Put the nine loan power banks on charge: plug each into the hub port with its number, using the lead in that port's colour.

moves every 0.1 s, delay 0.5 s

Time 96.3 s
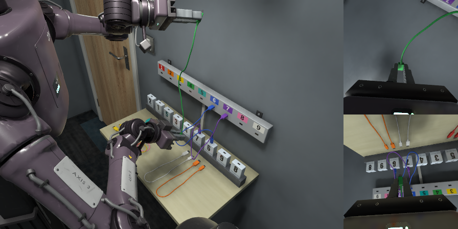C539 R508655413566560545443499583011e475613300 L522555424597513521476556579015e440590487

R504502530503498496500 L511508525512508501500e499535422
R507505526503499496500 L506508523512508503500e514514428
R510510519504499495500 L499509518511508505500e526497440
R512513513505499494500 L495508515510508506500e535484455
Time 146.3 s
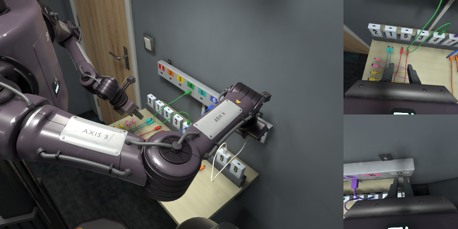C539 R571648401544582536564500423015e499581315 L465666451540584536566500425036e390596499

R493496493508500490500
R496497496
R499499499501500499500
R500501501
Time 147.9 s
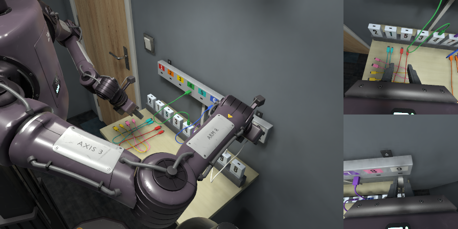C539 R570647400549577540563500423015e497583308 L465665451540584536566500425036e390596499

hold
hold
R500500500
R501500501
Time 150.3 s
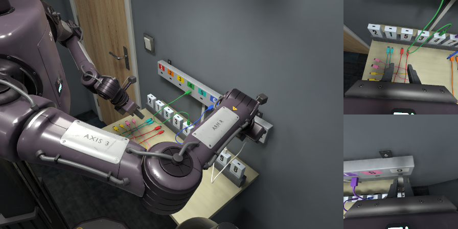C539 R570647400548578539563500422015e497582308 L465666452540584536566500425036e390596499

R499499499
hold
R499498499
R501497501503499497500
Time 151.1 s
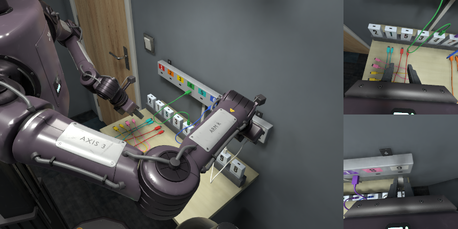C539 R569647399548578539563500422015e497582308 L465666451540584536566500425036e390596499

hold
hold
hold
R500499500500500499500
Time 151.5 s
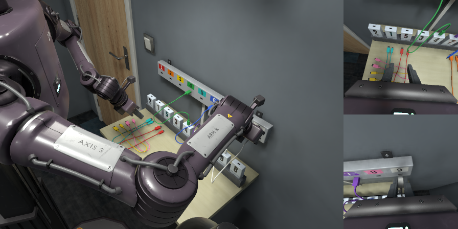C539 R571646400552574543563500423015e496583306 L465666451540584536566500425036e390596499

R501499501
R501499501
R501499502
R502499502
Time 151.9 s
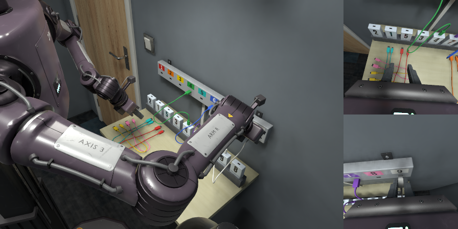C539 R571646401552574543563500423015e496583306 L465666451540584536566500425036e390596499

R504498504
R506498505
R508498506
hold
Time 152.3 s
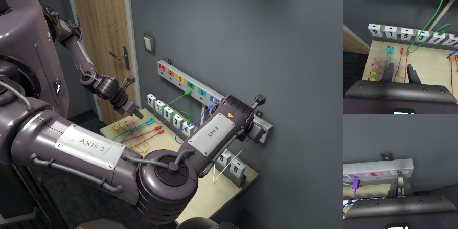C539 R571647401553574543563500423015e496583307 L465666451540584536566500425036e390596499

R508498506
hold
hold
R502499501501500499500
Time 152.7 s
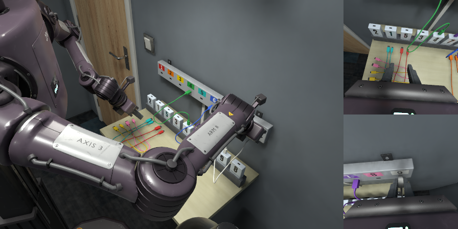C539 R571646401552574542564500423015e497583309 L464665451540584536566500425036e390596499

R496499496500500499500
R493499494
R491500494501500499500
R492498495
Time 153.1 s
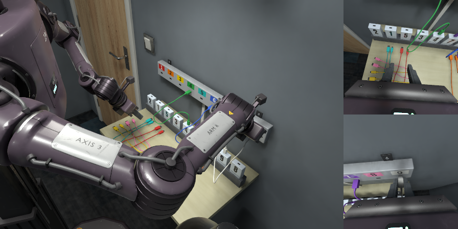C539 R571646401551575542564500423015e497583309 L464665451540584536566500425036e390597499

hold
hold
hold
hold
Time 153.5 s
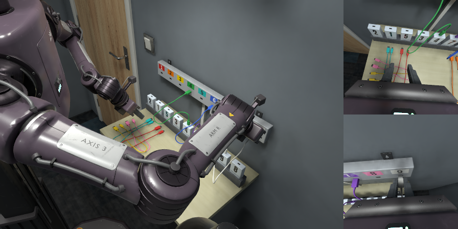C539 R570647401552574543564500423015e496583305 L465666452540584536566500425036e390596499

hold
hold
hold
R500500500503501496500
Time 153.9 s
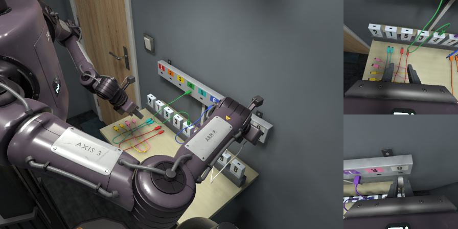C539 R569647400552574543564500423015e495584304 L465665451540584536566500425036e390596499

R502501501505501494500
R502501501504500496500
R502499501502500498500
hold
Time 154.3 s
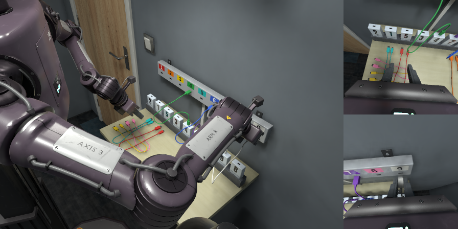C539 R569647400552574543564500423015e495584304 L465666451540584536566500425036e390596499

hold
hold
R500499501
R501499502
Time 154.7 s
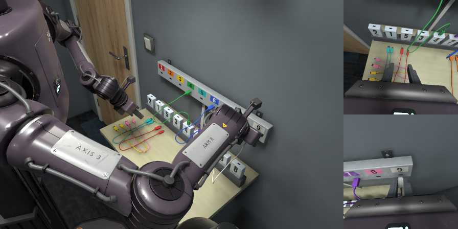C539 R570647400557568546563500422015e494585302 L465666451540584536566500425036e390596499

R502499502
R502499502
R502499502
R504499503500500500500
R506499505
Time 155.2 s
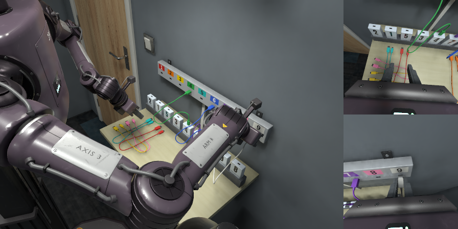C539 R571647401557568546563500422015e494586303 L465666451540584536566500425036e390596499

R508499506
R508499506
hold
hold
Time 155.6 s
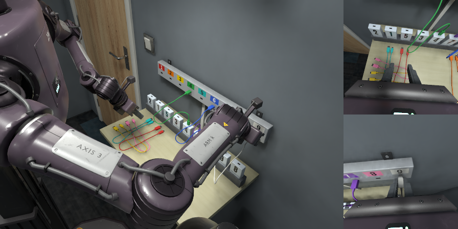C539 R571647401557569546563500422015e495586305 L465665451540584536566500425036e390596499

R501499501501500499500
R495499496500500501500e500495493
R493500496496500505500e503493502
R493500496493500508500e506492513
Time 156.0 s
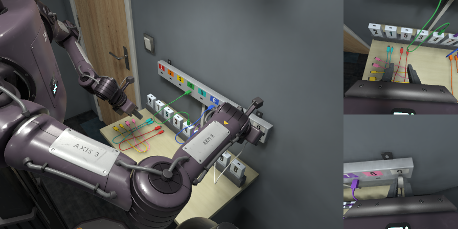C539 R571647401556569545563500423015e495586306 L464665451540584536566500425036e390597499

R494498497492500510500
R495499497491500510500
R497500497492501510500
R498500498493501508500
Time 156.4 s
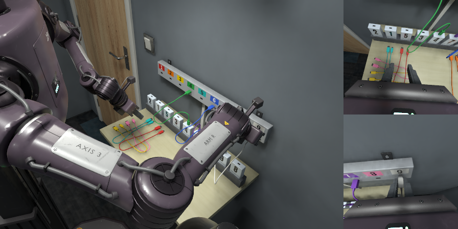C539 R571648401554571545564500423015e496584305 L465666452540584536566500425036e390597499

R499500499496500505500
R499499499498500502500
hold
R498498498500500500500
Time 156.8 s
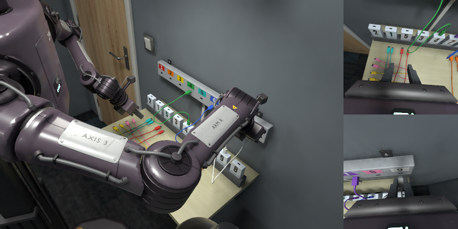C539 R569648400544583535564500423015e498580314 L465665451540584536566500425036e390596499

R498499499
hold
hold
hold
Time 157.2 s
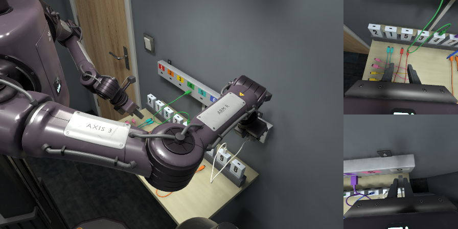C539 R569648400538587530563500422015e499579318 L465666452540584536566500425036e390596499

R501499500
R503499501
R503498501
R502499501
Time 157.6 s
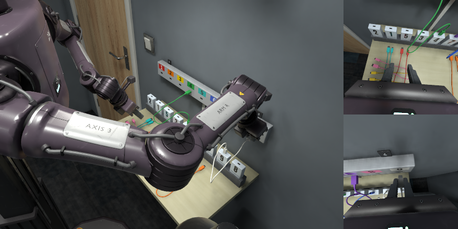C539 R569648400538587530563500422015e499579318 L465666451540584536566500425036e390596499

hold
hold
hold
hold
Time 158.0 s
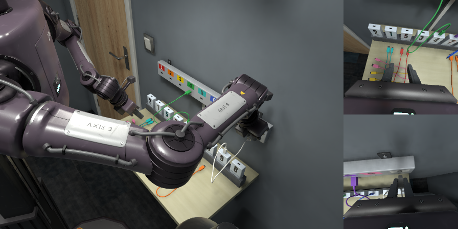C539 R571648401538587530563500422015e499578320 L465666451540584536566500425036e390596499

hold
R499499498
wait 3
R500499499501499500500
R501499500
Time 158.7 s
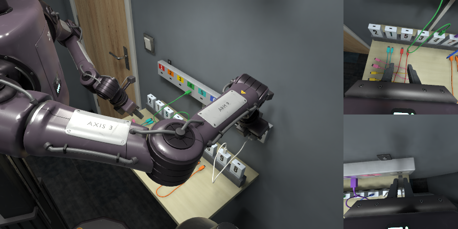C539 R571648401538587530563500422015e500578320 L465666452540584536566500425036e390596499

R502499500
R502498501
R502499502
R504499503
R505499504
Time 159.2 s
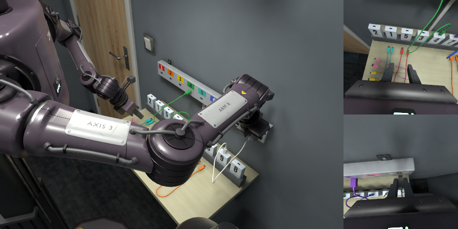C539 R572648401538587531564500423015e500578320 L465666451540584536566500425036e390596499

R506499504
hold
hold
hold
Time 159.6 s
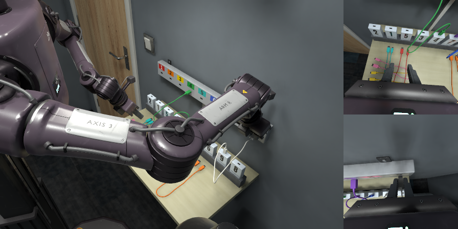C539 R572648402537587531564501423015e500578322 L465665451540584536566500425036e390596499

hold
R504499503
R506499504
R508499505
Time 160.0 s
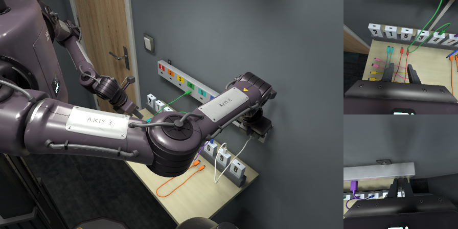C539 R573648403537588531564500423015e500578325 L465666451540584536566500425036e390596499

R509499506
R506499504
R504499501
R501499500
R500499499
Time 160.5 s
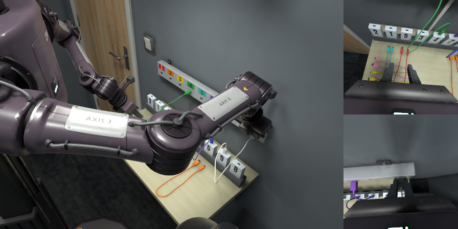C539 R573648403536588531564501423015e500577326 L464665451540584536566500425036e390596499

R499499499
hold
hold
R500499499500500500510
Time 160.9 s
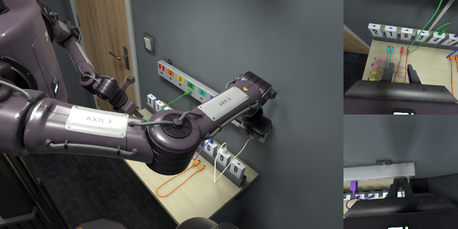C539 R573648403537588531564500423015e500578325 L465666451540584536566500425036e390597499

R500499499500500500508
hold
hold
hold
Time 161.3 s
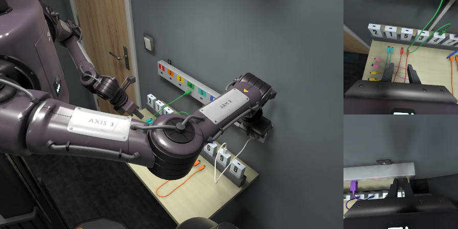C539 R573648403537587531564501423015e500578323 L465666451540584536566500425036e390596499

hold
hold
R498501498500501499500
R496502497
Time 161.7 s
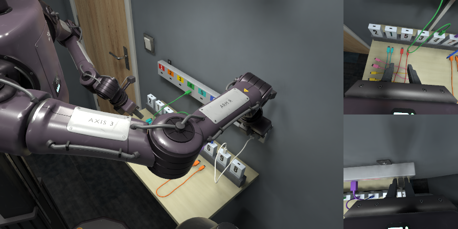C539 R573648403537588531564501423024e500578323 L465666452540584536566500425036e390596499

R495503496501500499500
R496502497501500498500
hold
hold
hold
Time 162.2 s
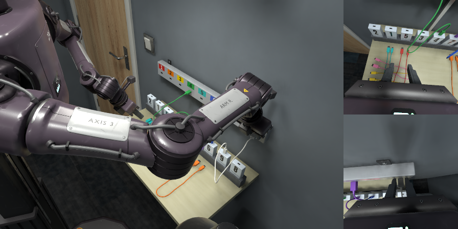C539 R573648402538587531563500423023e500578323 L465666451540584536566500425036e390596499

R498499499500500500477
hold
hold
hold
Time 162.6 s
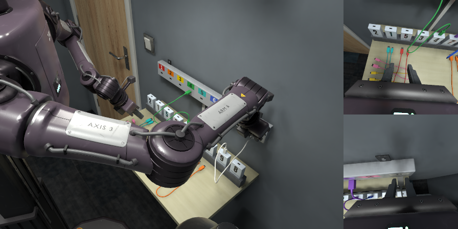C539 R572649402539586532563500422023e499580320 L465666451540584536566500425036e390596499

hold
hold
hold
hold
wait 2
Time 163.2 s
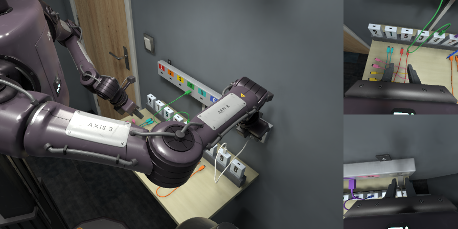C539 R572649402539586531563500422023e499580320 L465666451540584536566500425036e390596499

hold
hold
R504499503
R508499506
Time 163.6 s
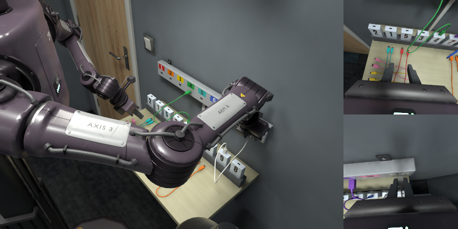C539 R572649402539586531563500422015e499580320 L465666451540584536566500425036e390596499

R510499507
R510499507
R507499504
R504499501
R501499500
R499499499
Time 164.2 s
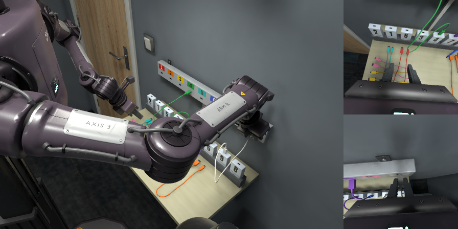C539 R572649402538587531564500423015e499579324 L464665451540584536566500425036e390596499

hold
hold
hold
R500499500500501500513 L501499506500501496500
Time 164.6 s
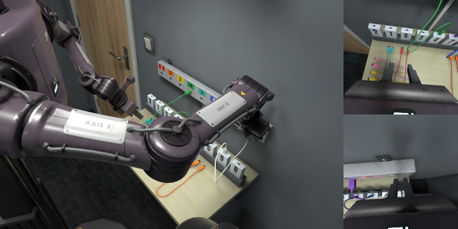C539 R572649402538587531564500423015e499579322 L465666451540584536566500425036e390597499

R499498499 L504499513500503492500
R498493498 L506500519501504489500
R495488496 L507499522501504487500
R492483494 L505498524500504485500
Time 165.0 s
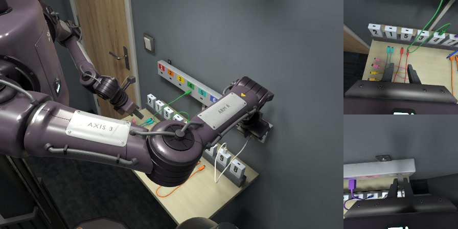C539 R572649402539587531563500423015e499580321 L465666451540584536566500425036e390596499

R488473490e501489486 L499497525497503480500
R482465489500499499500e501485482 L491495523493502475500
R470468494499498499500 L474493505485498476500
R460479502499496498500 L462493486478495481500
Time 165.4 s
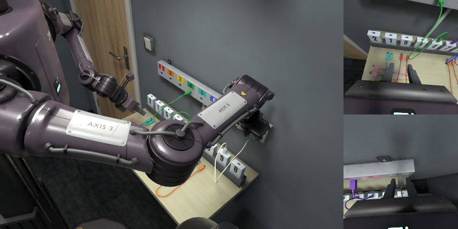C539 R572648402539587531563500422028e499579321 L468666459552578534562493422036e392588503

R453498513498494497500 L462494479478494487500
R450515521497493497492 L468495479482495491500
R450522525497493496500 L477497483487497494500
R450522525497493496500e500511513 L485498489491498497500
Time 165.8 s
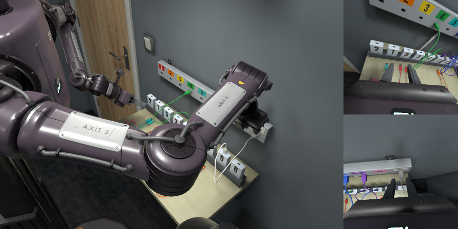C539 R563634398540586531564498423028e499574311 L464664468577559525553462424036e384578505

R449522525497493496500e500511518 L492499493495499499500
R449522525497493496500e499514523
R449522525498493496500e498514525
R449522524497492496500e497513528
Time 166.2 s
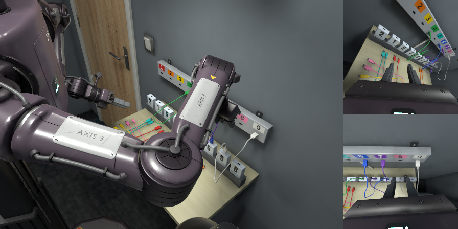C539 R542638406542585532571492430028e498578311 L450662460584552515550436442036e380579504

R449522523496491497500e496513531
R448523521495489498500 L499500499
R448524517492485499500
R448525513490481501500
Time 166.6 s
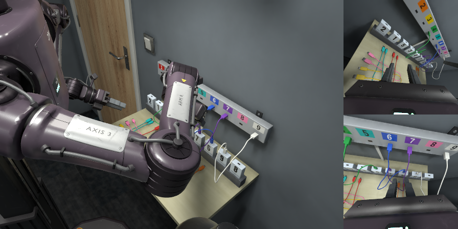C539 R520648418543584533577484438020e498584320 L448662459584552514550433446036e380579504

R448527509488477503500e492506528
R447528505487474505500e493504525
R448527503488471507500e492504521
R447528501489468508500e492505519
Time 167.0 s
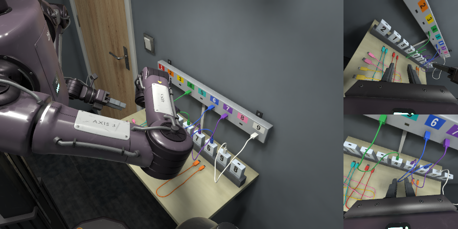C539 R498658428541585533586477454020e495590334 L448662459584552514550433446036e380579504

R447528500491467509500
R448527500493467510500
R453523501495469509500
R459520500497473508500
